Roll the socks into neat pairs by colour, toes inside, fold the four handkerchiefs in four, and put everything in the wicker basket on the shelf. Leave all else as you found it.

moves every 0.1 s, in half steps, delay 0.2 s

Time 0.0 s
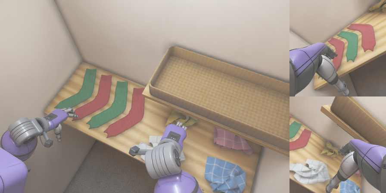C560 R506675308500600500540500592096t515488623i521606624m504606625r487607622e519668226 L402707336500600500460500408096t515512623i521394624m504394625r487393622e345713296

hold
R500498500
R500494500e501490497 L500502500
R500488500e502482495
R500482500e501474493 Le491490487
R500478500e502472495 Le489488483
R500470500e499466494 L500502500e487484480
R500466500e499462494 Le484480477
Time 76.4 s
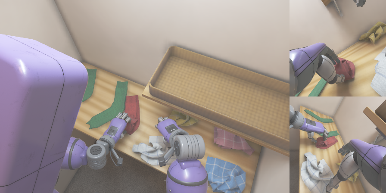C560 R504693318500600500459500591096t515488623i521606624m504607625r487607622e511687237 L462724342518588545467548419039t516479624i521426625m504423625r487422622e370683306

L499518494
Lt500501500i500501500m500502500r500502500
L500508504t500503500
L501508506t501502501i500504500m500503500r500503500
L501508506t501497500i500504499m500502499r500507500
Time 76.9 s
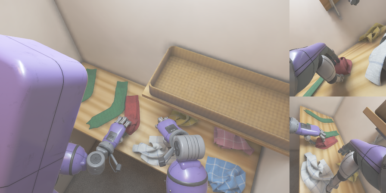C560 R504693318500600500459500591096t515488623i521606624m504607625r487607622e511686237 L462727341523583551467556424038t514477624i521424626m504424626r487423622e369683304

L501508506t501488498i500508498m500504499
L502508508t502477493i500514496m500508497r500506500
L502504508t503471488i499519495m500510497
L503502505t503475488i499517495m500510497r500503500
L502502503t502484493m500508499r500504500
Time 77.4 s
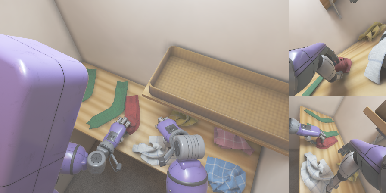C560 R504693318500600500459500591096t515488623i521606624m504607625r487607622e511687237 L462729342522583551467555424019t516465622i521433624m504430624r487431622e370683304

L502502503t501489496i500512497m500505500
L500504504t502487495i500514496m501506499r500504500
L502504503t502485493i500516495m501507498r500504500
L503504505t502482492i500518495m501508498
Lt502480490i500519494m500508497
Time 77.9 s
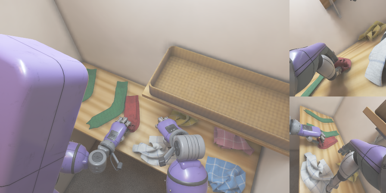C560 R504693318500600500459500591096t515488623i521606624m504607625r487607622e511687237 L463729343522583551467556424004t517456619i520436624m504437624r487437622e370683304

L500504504t503475487i499522492m500510497r500502500
Lt503472484i499524490m500511496r500503500
L500504504i499525490m500512496
L502506503t503471482i498526489r500502500
L502506503t502470482m501513495r500502500
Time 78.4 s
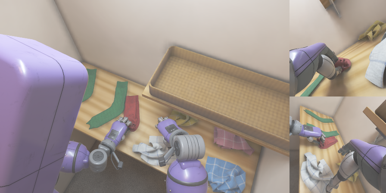C560 R504693318500600500459500591096t515488623i521606624m504607625r487607622e511687237 L463729344522583551467556424002t518455620i524437625m504438625r487441622e371683305

L501506502i490522491r500502500
L499506503t503469482i492524490m501512495r500502500
Lt502469481m500513494r500502500
Li492526488r500502500
Lt504470481i502530487m501513494
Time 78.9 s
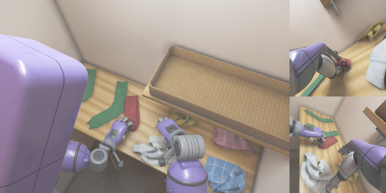C560 R504693318500600500459500591096t515488623i521606624m504607625r487607622e511687237 L463730344523583551467556424001t519455620i527438625m505440625r487443622e371684305

Lm502512495
Lr500501500
Lm501512495
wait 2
Lt501470481i498531487
L501502497497498502500
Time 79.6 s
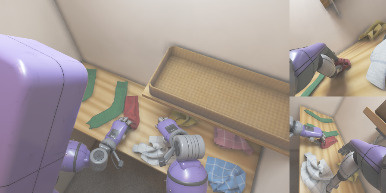C560 R504693318500600500459500591096t515488623i521606624m504607625r487607622e511687237 L463730344522583551467556424000t521452620i521436626m504442624r487446622e371684305

L501494497489498504500
L502486495483496507500t501469480i498531486m501512494r500501500
L500482496480496509500m501512494
L502480496480494509500i498532486
L501480497481494506500r500501500e509494516
L502480499481494506500
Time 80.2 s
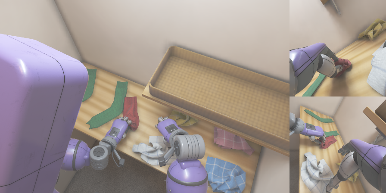C560 R504693318500600500459500591096t515488623i521606624m504607625r487607622e511687237 L463727343518588544467547418000t521452621i520436627m504444624r487446622e372683306

L501482502479494507500
L504482502477492508500t501468479
L504482502476490507500
L504482502476490507500
L502482503477492508500
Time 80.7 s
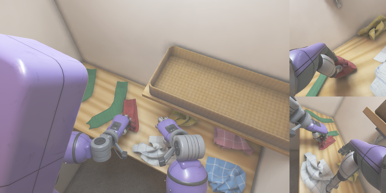C560 R504693318500600500459500591096t515488623i521606624m504607625r487607622e511686237 L464722343509596526470527409000t520453621i520436627m504444624r487447622e376683310

L502482503477492508500
L502484503476492507500m501511495
L503486501481494506500
L502492499489496504500r500501500
L500498500t501467479
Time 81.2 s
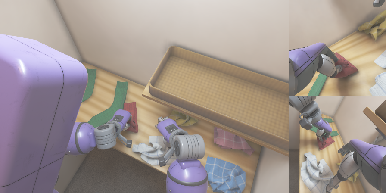C560 R504693318500600500459500591096t515488623i521606624m504607625r487607622e511686237 L464718343502600506475506403000t520453621i520437627m504445624r487447622e382682312

Lm501511494
Li499532485
hold
Lt501467478m500512494
hold
hold
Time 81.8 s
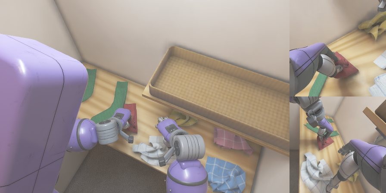C560 R504693318500600500459500591096t515488623i521606624m504607625r487607622e511686237 L464718342501600503476503403000t521453621i521437627m504445624r487448622e383682313

hold
Lt501466478r500501500
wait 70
L500500509488496502500
L502502515475492505500
L504500519468490504500e526492522
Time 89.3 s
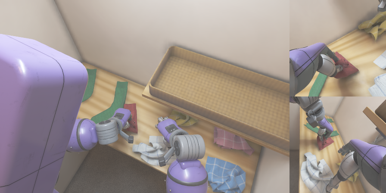C560 R504693318500600500459500591096t515488623i521606624m504607625r487607622e511686237 L464718342500600502477503403000t521453622i521437627m503447624r487449622e383682313

L504502519466490505500
L502500520466490505500
L504500519466490505500
L501500518467490507500
L503502517469490506500
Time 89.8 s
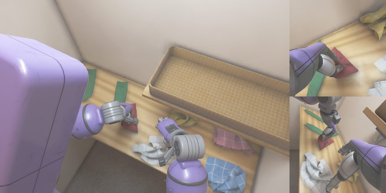C560 R504693318500600500459500591096t515488623i521606624m504607625r487607622e511687237 L464718346497596472486471405000t521453622i521437627m503447624r487449622e391680318

L502506515470492503500
L502510515471492502500
L499514514473494501500
L499516514473494501500
L499516514471494502500
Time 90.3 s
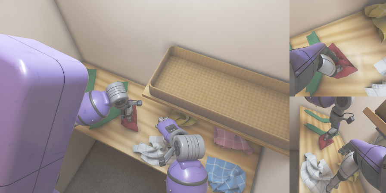C560 R504693318500600500459500591096t515488623i521606624m504607625r487607622e511687237 L465719349496586449494449414000t521453622i521437627m503447624r487449622e397678321

L501516513473494501500
L501518506480496502500
L500520500487498501500
L500520496491500500500e503494505
L498520497491500500500e498494508
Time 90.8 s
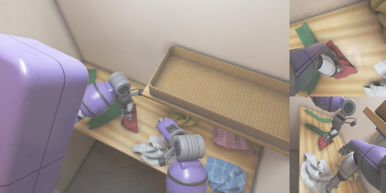C560 R504693318500600500459500591096t515488623i521606624m504607625r487607622e511687237 L465723351498572431498431428000t521453622i521437627m503447624r487449622e403675323

Le498494505
hold
L500500500
hold
hold
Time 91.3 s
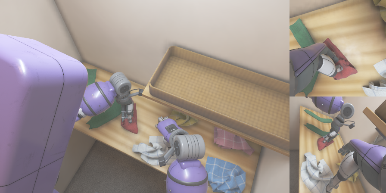C560 R504693318500600500459500591096t515488623i521606624m504607625r487607622e511686237 L465726350498570428498428430000t521453622i521437627m503448624r487449622e403674325

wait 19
L502500499t500468479i498531486m502508495
L501498497t498480490i499523492m502504498r500497500
L500496496t495501500i499510497m501496501r500493500
Lt494511502i499505498m500495501r500492500
L501496497t492516502i498500498m500490501r500491500
L500496496t493510501i499503498m500495501r500497500
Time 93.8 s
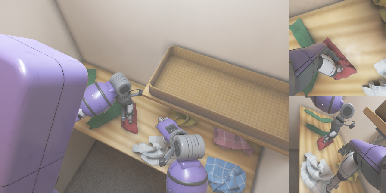C560 R504693318500600500459500591096t515488623i521606624m504607625r487607622e511686237 L465725350498570428498428430000t522455622i523438627m504446624r487447622e403675324

L500496496t496512501i500496500m500491501r500494500
L499498498t499504500m500497500r500497500
L500496504502500499500t501503500i500495501m500496500r500495500
L500496509504500500500
L501496513504500500500t502500500i500497500r500497500
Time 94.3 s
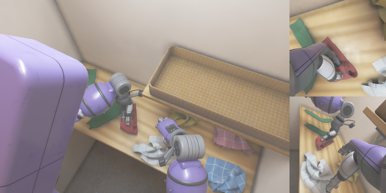C560 R504693318500600500459500591096t515488623i521606624m504607625r487607622e511686237 L465725349498570428498428430021t513472625i521438625m504436625r487437622e403675324

L501496513504500500500t501501500m500498500
L501496513504500500500m500499500
L500496512504500500500i500499500m500499500r500499500
L500496512504500500500t500501500i500499500r500499500
L500494512507500501500t500503500i500497500m500497500r500497500
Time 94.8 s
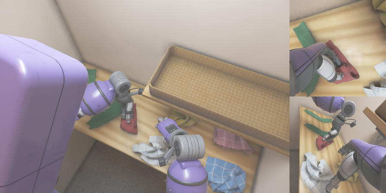C560 R504693318500600500459500591096t515488623i521606624m504607625r487607622e511686237 L465723352498572431498431428024t515473624i521434625m504433625r487433622e403674325

L500486509516500500500i500497500r500497500
L500480504527502499500
L500476500531504498500t500504500i500496500m500496500r500496500
L502474499533504497500t500502500i500498500m500498500r500498500
L500472500533504497500t500505500i500495500m500495500r500495500
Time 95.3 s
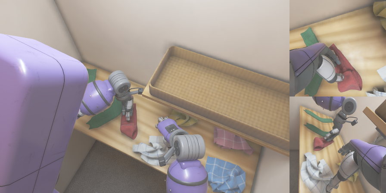C560 R504693318500600500459500591096t515488623i521606624m504607625r487607622e511686237 L465721355498580440497440420030t515476624i521431625m504431625r487430622e401674325

L501476497533502497500t500502500i500498500m500498500r500498500
L499482487534502499500t500505500i500495500m500495500r500495500
L499490473536504498500t500502500i500498500m500498500r500499500
L498492464536506498500t500505500i500495500m500495500r500495500
L498494464535506496500t501502500i500499500m500499500r500498500
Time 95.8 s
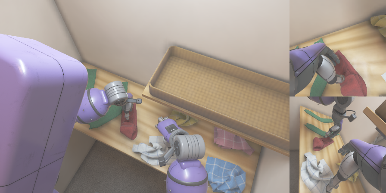C560 R504693318500600500459500591096t515488623i521606624m504607625r487607622e511686237 L465715355498594466494466406039t515480624i521426625m504426625r487425622e394677323

L499494466535504496500t501505500i500495500m500495500r500495500e474510483
L497496467535504496500t500502500i500498500m500499500r500498500e478508485
L496496465537506497500t500505500i500495500m500495500r500495500
L498496469533506497500t500504500
L500498479521502497500
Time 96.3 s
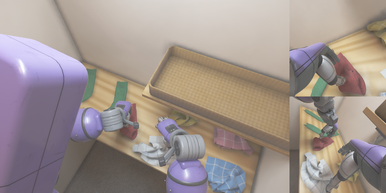C560 R504693318500600500459500591096t515488623i521606624m504607625r487607622e511686237 L465714347500600498489498401050t515485624i521420625m504420625r487420622e387680318

hold
hold
L500500500
L499500498500502500500t500498500i500501500r500501500
L497508490509504500500t500499500m500501500
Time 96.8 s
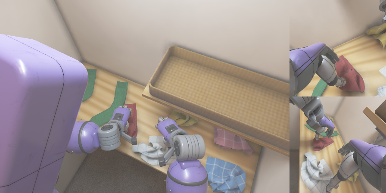C560 R504693318500600500459500591096t515488623i521606624m504607625r487607622e511686237 L464713344502599514487514402057t515489624i521417625m504417625r487416622e385681315

L493518483520508498500t500498500i500503500m500503500r500503500
L492522477525510495500t500494500i500503500m500502500
L493520479527510494500t500498500i500502500m500502500
L493522479525508495500t500494500i500503500m500502500r500502500
L493524479525508495500t501490498i500507499m500504499
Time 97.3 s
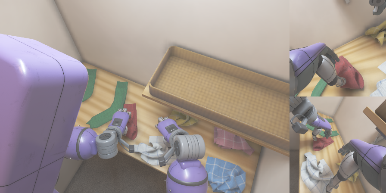C560 R504693318500600500459500591096t515488623i521606624m504607625r487607622e511686237 L463716341504597525483525405052t515487624i521420625m504419625r487419622e381682312

L493526483520508495500t500499500i500501500m500501500e483502491
L496526489516506496500t500503500m500501500r500501500
L499526494514504497500
L499528494512504498500i500499500r500501500
L499528494512502498500
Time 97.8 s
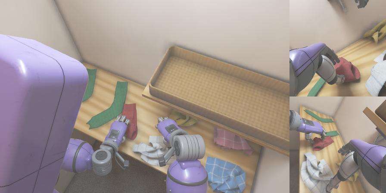C560 R504693318500600500459500591096t515488623i521606624m504607625r487607622e511687237 L462721338511590543478544413044t515481624i521423625m504422625r487421622e377683309

L497524495511502496500
L499516494
Lt500498500i500503500m500503500r500503500
L500508504t500496500i500504500m500502500r500506500
Lt501487498i500509499m500505499r500506500
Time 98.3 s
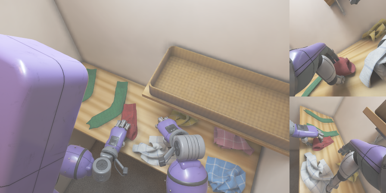C560 R504693318500600500459500591096t515488623i521606624m504607625r487607622e511687237 L462727336514585551478553418044t515481624i521422625m504422625r487421622e376685306

L500508509t502474493i500516497m500508498r500505500
Lt504464486i499523494m500513497r500504500
L501502506t503471488i499519494m500512497r500505500
L500502504t502485495i499513497m500509499r500507500
L501502506t500493499i500510498m500505500r500507500
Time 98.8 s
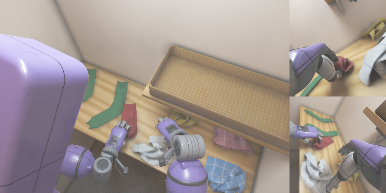C560 R504693318500600500459500591096t515488623i521606624m504607625r487607622e511687237 L462728337514585551478553418007t517457618i521436623m504433623r487429622e377685306

L500504504t500500501i500507499m500503501r500506500
L500504504t499503502i500506499r500505500
L502504503r500504500
L503502505t499501501i500504500
L503504505t500497499i500505499m500502499r500502500
